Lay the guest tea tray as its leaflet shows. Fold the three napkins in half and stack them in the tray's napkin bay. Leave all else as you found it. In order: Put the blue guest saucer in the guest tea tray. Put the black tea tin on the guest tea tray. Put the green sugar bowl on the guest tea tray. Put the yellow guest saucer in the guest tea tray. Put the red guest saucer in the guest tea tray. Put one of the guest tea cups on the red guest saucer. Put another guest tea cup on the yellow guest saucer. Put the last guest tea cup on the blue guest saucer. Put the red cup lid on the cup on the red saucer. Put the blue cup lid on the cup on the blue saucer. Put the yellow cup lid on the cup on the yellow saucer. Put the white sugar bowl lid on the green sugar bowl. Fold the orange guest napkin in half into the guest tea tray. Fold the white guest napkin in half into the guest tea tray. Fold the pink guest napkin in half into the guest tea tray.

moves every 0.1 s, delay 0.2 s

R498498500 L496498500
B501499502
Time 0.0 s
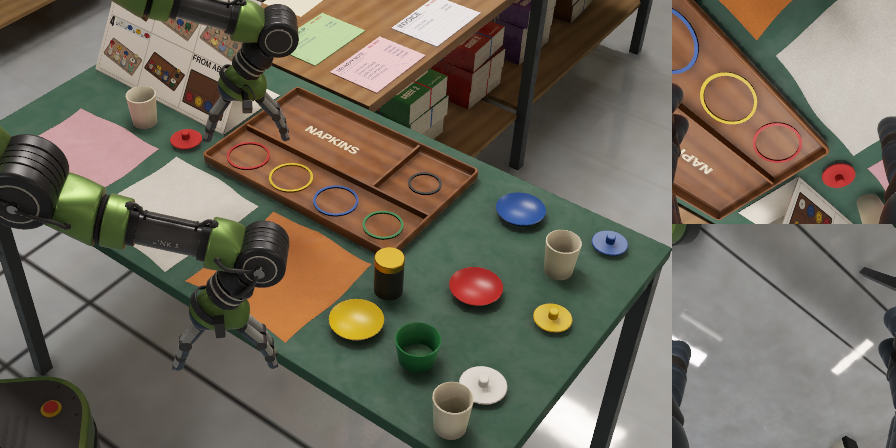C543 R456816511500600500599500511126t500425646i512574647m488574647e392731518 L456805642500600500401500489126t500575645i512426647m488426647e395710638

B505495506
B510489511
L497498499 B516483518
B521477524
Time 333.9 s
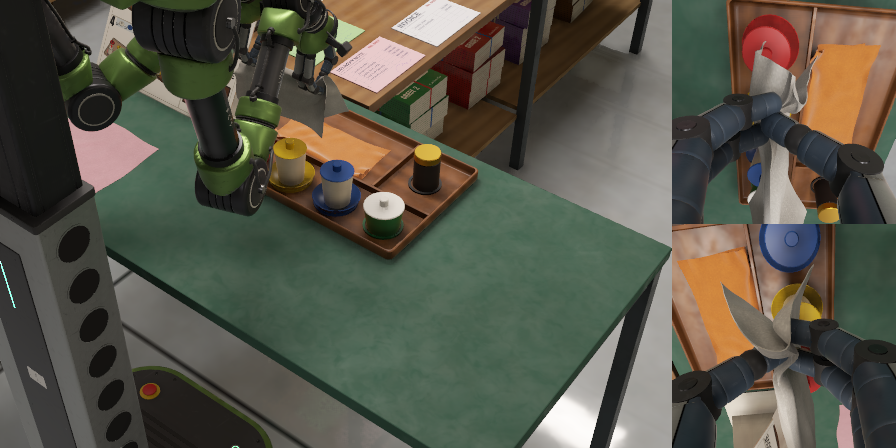C543 R491787658499600499437499422000t500496640i512505643m488507644e456781578 L459787685499600499563501578000t500494640i512490646m488484643e385779637

R523507520 L522507521
R519516516 L518516517
R513524512 L512523512
R507530506 L506530506
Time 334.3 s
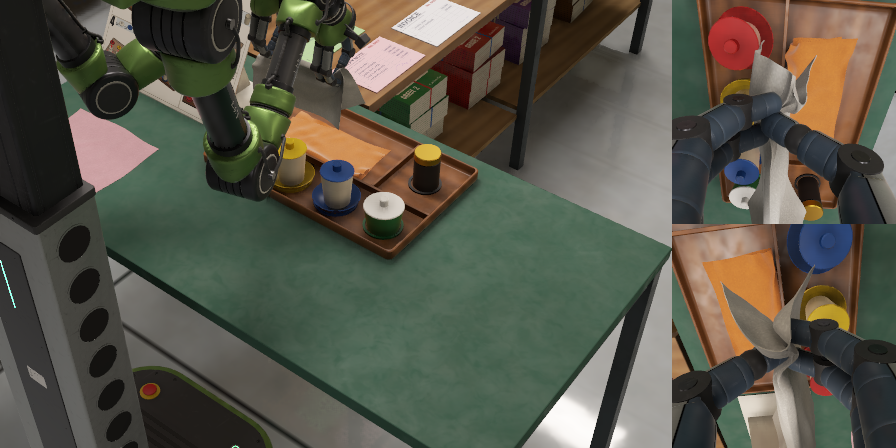C543 R499788665499600499437499422000t500496640i512505643m488507644e460779585 L467788692499600499563501578000t500494640i512490646m488484643e392776642

R502532502 L502533502
R500533499 L499534500
R499534499 L499534499
R500531500 L499531499
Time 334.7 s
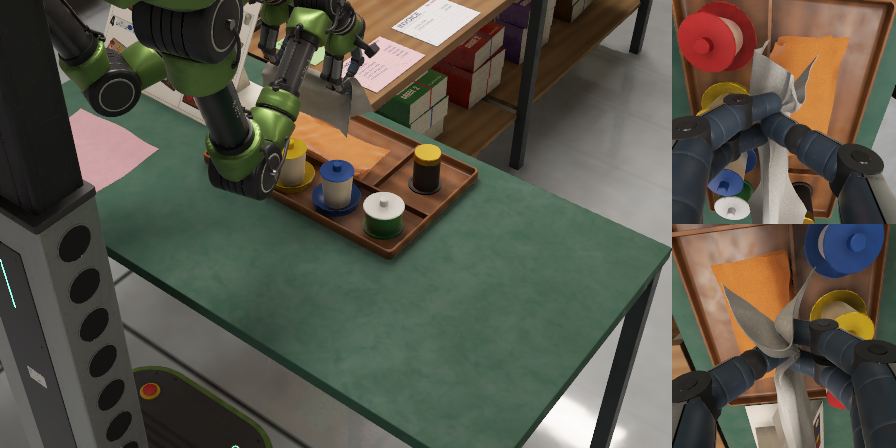C543 R503797669499600499437499422000t500496640i512505643m488507644e460779584 L471797696499600499563501578000t500494640i512490646m488484643e392776642

R500528500 L499528499
R500521499 L499521499
R499514499 L499515499
R499508498 L499508499
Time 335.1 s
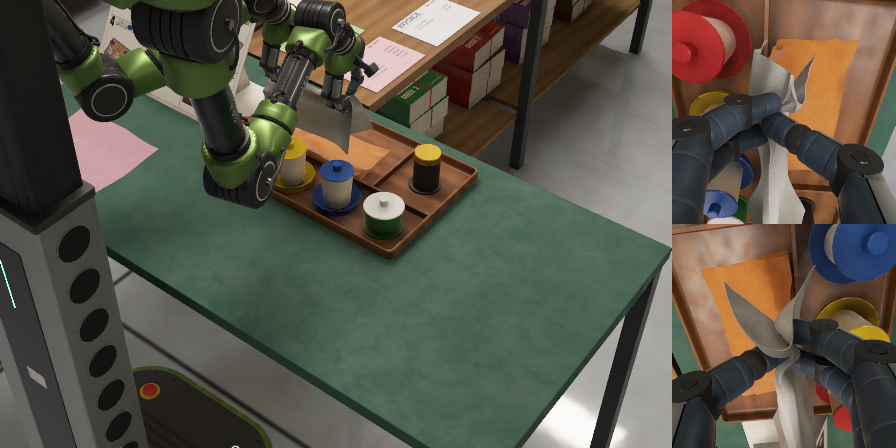C543 R503808669499600499437499422000t500496640i512505643m488507644e459780581 L471808696499600499563501578000t500494640i512490646m488484643e389778641

R499503499
hold
hold
hold
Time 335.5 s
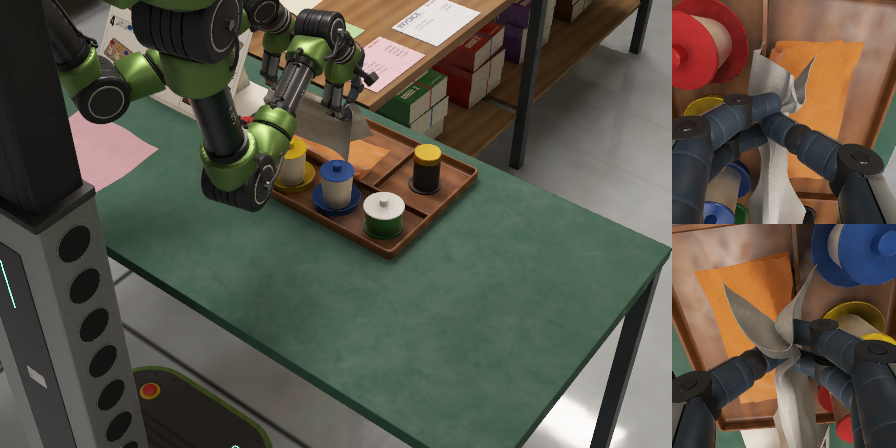C543 R503811668500600499437499422000t500496640i512505643m488507644e458780579 L471812696500600499563501578000t500494640i512490646m488484643e388778640

L499499500
hold
R499498498 L498498500
hold
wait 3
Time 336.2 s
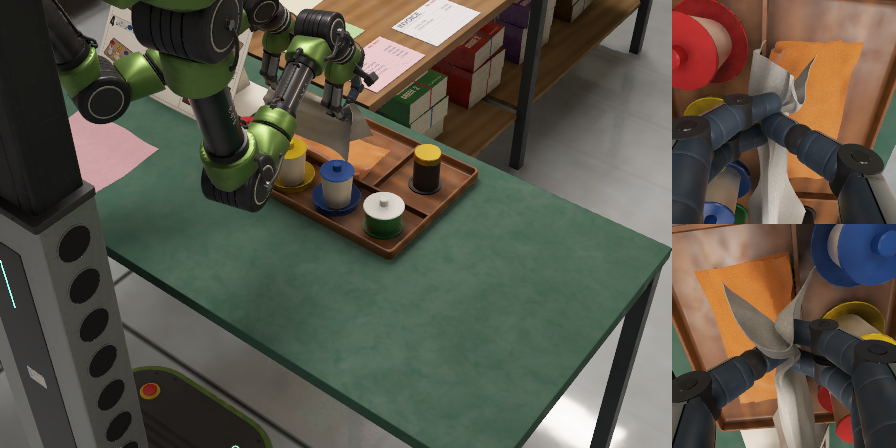C543 R502811668500600499437499422000t500496640i512505643m488507644e458780579 L471812696500600499563501578000t500494640i512490646m488484643e388778640

hold
R502500503 L502500503
R505501507 L505500507
R509501512 L509501512
R512502516 L512502516
R515502520 L515502519
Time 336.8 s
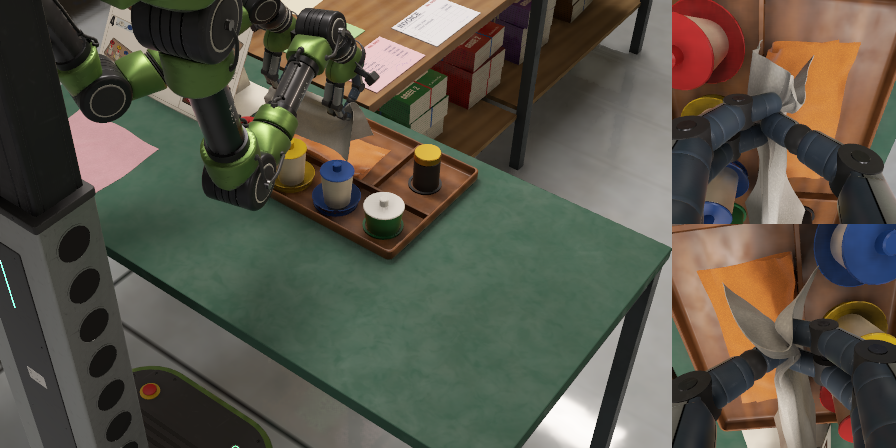C543 R503812670500600499437499422000t500496640i512505643m488507644e458780580 L472812697500600499563501578000t500494640i512490646m488484643e388778641

R516503522 L517502520
R517502523 L518502521
R517502523 L518503521
R517502523 L518502522
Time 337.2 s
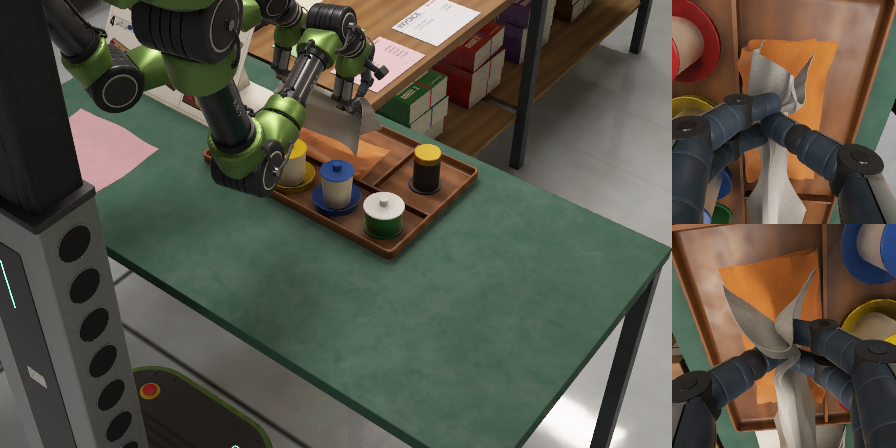C543 R508813676499600499437499422000t500496640i512505643m488507644e462778586 L477813703499600499563501578000t500494640i512490646m488484643e393775645

R517502523 L518502522
R517502523 L518502522t500480486
R517503523 L518503522
R517503523 L518502521
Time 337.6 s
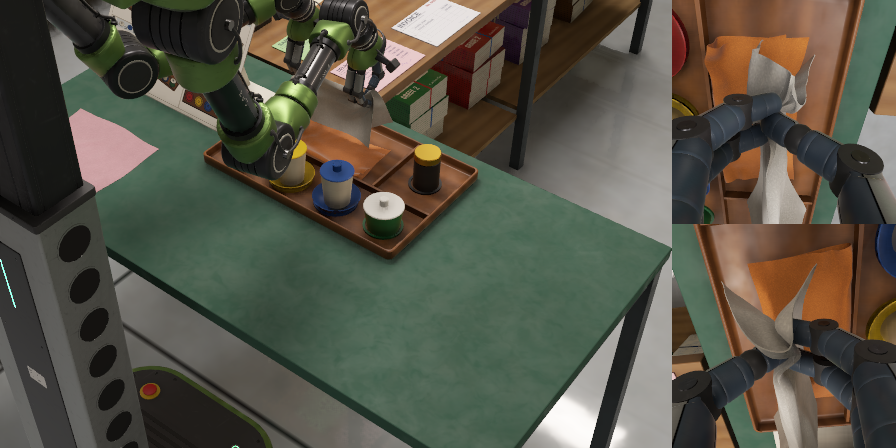C543 R514814684499600499437499422000t500496640i512505643m488507644e466775594 L483814711499600499563501578000t500494640i512490646m488484643e400771650

R517503523 L518502521501500500500i500526487m500514495
R515502521 L517501519t500480485
R513501518 L514501517
R510500514 L510501513i500526487
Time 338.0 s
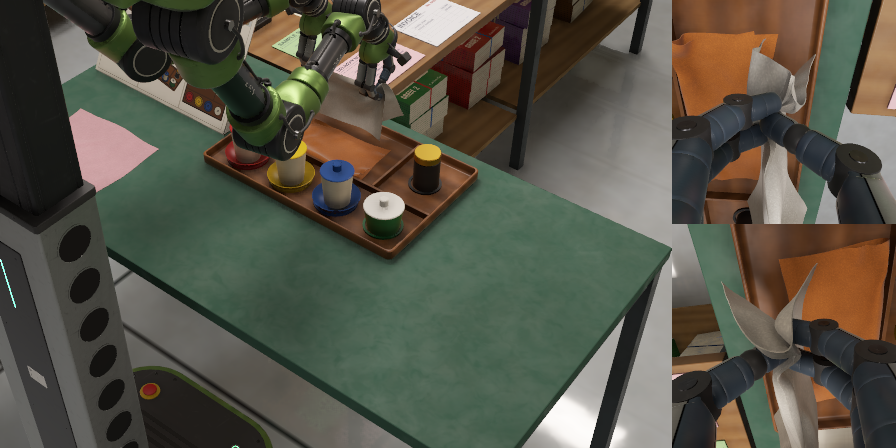C543 R520815692499600499437499422000t500496640i512505643m488507644e470770601 L489815718499600499563501578000t500493640i512490646m488483644e406765655

R507500509 L507500509t500479485
R503500505 L504500505
hold
Li500527486m500515494
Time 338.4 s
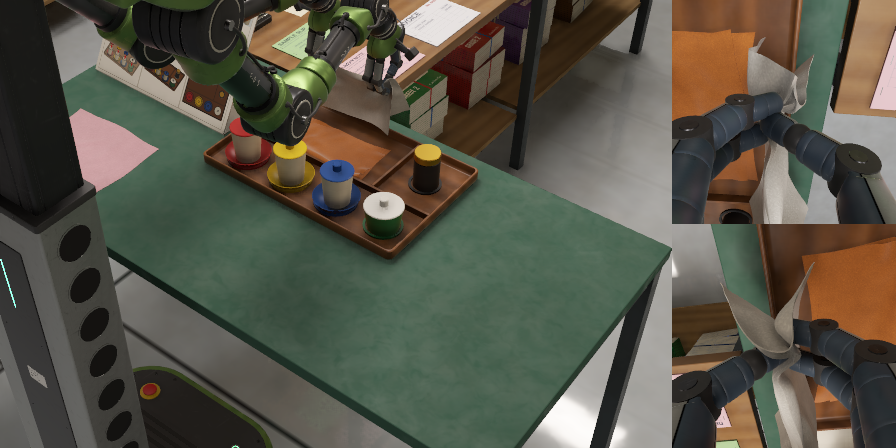C543 R523816697499600499437499422000t500496640i512505643m488507644e473766606 L493816723499600499563501578000t500493640i512491646m488483644e411761659

hold
hold
hold
hold
